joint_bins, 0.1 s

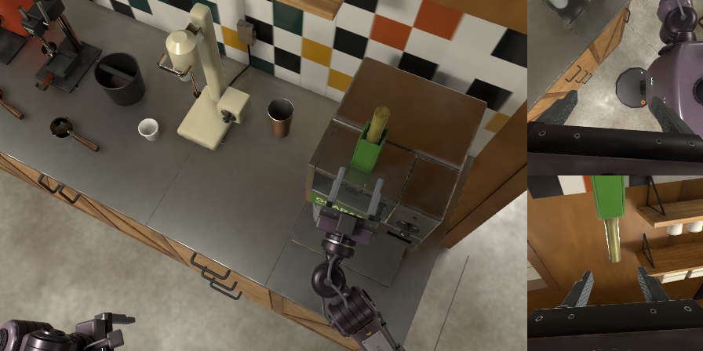R joints 76 84 -17 109 -47 -55 89, 476 -539 648, 75 -58 32, 61 79 0, 66. L joints 159 21 -118 76 70 104 26, 313 -4 547, -6 -37 -93, -99 13 1, 110. Torso joints 721. Camera 179 -279 1547, 38 -8 -92, -31 -95 -4

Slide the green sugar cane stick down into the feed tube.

128 128 128 128 128 128 128 153 128 128 128 128 128 128 128 255 128
